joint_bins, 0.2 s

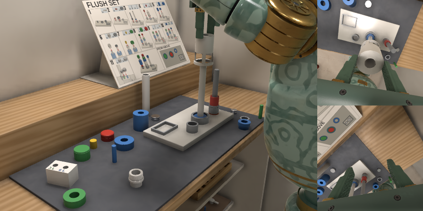R joints 117 23 -102 70 146 -114 100, 560 -147 298, 0 0 -100, -28 -96 0, 68. L joints 126 24 -98 108 150 -105 125, 390 62 311, 0 0 -100, 20 -98 0, 51. Torso joints 353. Base. Camera -264 810 483, 70 -61 -38, -66 -75 1

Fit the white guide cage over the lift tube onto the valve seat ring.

128 128 128 128 128 128 128 158 124 129 127 131 121 132 128 96 128 128 128 128
